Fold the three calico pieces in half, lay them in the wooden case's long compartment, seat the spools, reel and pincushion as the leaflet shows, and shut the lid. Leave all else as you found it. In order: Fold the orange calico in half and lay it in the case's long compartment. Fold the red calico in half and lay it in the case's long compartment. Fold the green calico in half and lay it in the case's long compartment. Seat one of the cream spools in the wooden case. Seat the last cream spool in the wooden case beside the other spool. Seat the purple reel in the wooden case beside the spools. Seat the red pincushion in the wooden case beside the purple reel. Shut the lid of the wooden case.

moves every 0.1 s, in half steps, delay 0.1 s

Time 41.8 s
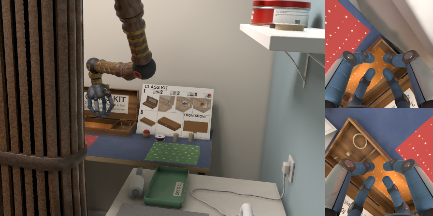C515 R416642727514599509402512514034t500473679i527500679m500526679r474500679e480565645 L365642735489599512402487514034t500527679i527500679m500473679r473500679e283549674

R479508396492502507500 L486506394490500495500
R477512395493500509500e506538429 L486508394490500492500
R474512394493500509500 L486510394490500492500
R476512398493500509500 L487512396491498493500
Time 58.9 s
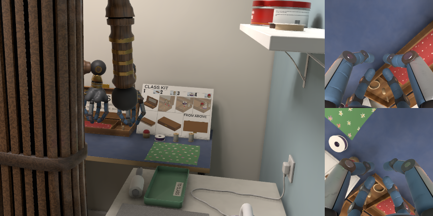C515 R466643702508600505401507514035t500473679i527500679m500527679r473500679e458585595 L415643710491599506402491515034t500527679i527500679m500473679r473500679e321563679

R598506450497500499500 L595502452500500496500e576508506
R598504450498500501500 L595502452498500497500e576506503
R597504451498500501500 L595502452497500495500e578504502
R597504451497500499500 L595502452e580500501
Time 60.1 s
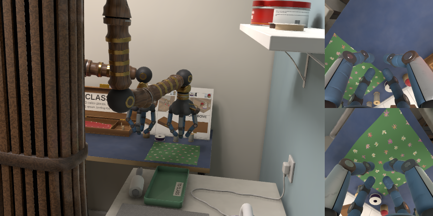C515 R531646671501600501401501514035t500473679i527500679m500527679r473500679e462585592 L479645679497600501401497514034t500527679i527500679m500473679r473500679e378558677

R573500463498500501500 L573500466499500494500
R553498473 L555498474
R533496480500502500500 L535496484
R514498489 L515498493e522486501
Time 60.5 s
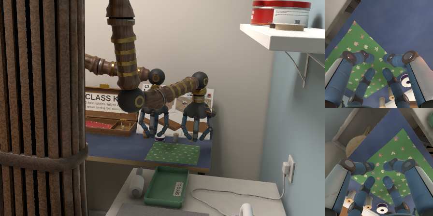C515 R545646665500600500401500515035t500473679i527500679m500527679r473500679e469584592 L493646672499600500401499514034t500527679i527500679m500473679r473500679e391554673

L504498500
L498496501
hold
hold
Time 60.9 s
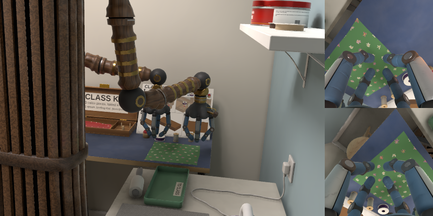C515 R545646664500600500401500515035t500473679i527500679m500527679r473500679e470584592 L493646672500600500401500514034t500527679i527500679m500473679r473500679e391553674

R499496498
hold
L495500499
hold
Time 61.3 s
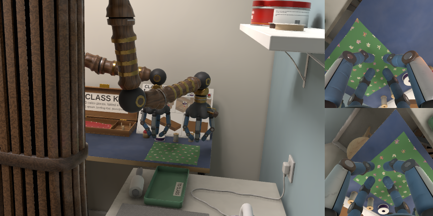C515 R545646664500600500401500515035t500473679i527500679m500527679r473500679e470584592 L493646672500600500401500514034t500527679i527500679m500473679r473500679e391553674

hold
hold
R497506499t500496500i504500500m500504500r496500500 L497504499t500504500i503500500m500496500r496500500
R497514502t500491500i509500500m500509500r491500500 L497512502t500509500i508500500m500491500r491500500
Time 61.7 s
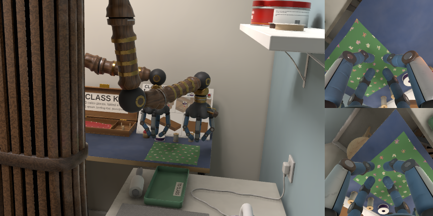C515 R545646664500600500401500515036t500472679i527500679m500528679r472500679e470584592 L493646672500600500401500514035t500527679i528500679m500473679r473500679e391553674

R496526505t500491500i509500500m500509500r491500500 L496526505t500509500i509500500m500490500r490500500
R495536508 L495536508m500493500
R495544510500498500500 L496544509
R495548510 L495548510
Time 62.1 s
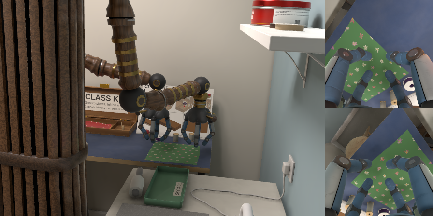C515 R545655666500600500401500514053t500463679i536500679m500536679r464500679e471584592 L493654674499600500401499514053t500536679i536500679m500464679r463500679e393554672

R495544508 L495546508
R495538503 L496538505
R497530502 L497530502
R497522499 L496522500
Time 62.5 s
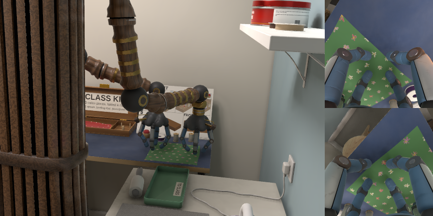C515 R544664668500600500401500514054t500463679i536500679m500536679r463500679e472584593 L492664676499600500401499514053t500536679i537500679m500463679r463500679e396554668

R499514498 L497514499
R499508498 L499508498
hold
hold
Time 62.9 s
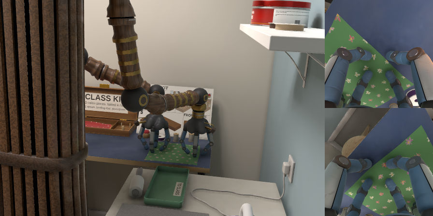C515 R544666668500600500401500514054t500464679i536500679m500537679r464500679e472584593 L492666676500600500401500514053t500536679i536500679m500464679r463500679e397554667

L497502499500502500500t500501500i493500501r507500501
hold
Ri501499500r499499500 Li493500501r507500501
Li492500500r508500500
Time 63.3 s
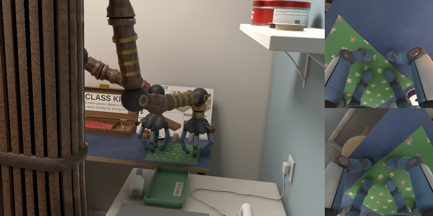C515 R544666668500600500401500514054t500464679i536500679m500537679r464500679e472584593 L492666676500600500401500515054t500537679i532501680m500463679r468500680e397554667

Rt500499500 Li491499499r509500499
Li491499499r508500499
Ri501499501
Rm500501500
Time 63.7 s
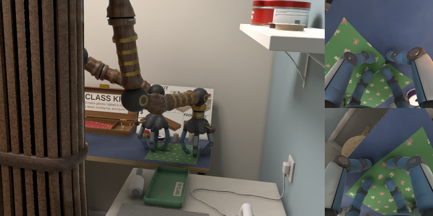C515 R544666668500600500401500514054t500463679i537500678m500537679r463500678e472584593 L492666676500600500401500515054t500537679i524500679m500463679r476500679e397554667

Rr499500501
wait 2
Ri493500501r507500501
hold
Rr507500501
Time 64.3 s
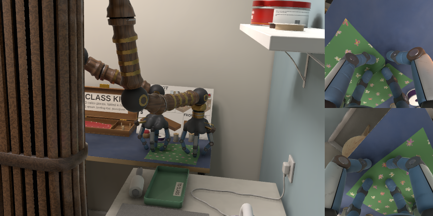C515 R544666668500600500401500514055t500463679i534501680m500537679r466500680e472584593 L492666676500600500401500515054t500537679i523500679m500463679r477500679e397554667

Ri492499500r508500500
Ri492499499r509499499
Ri492499499r509499499
hold
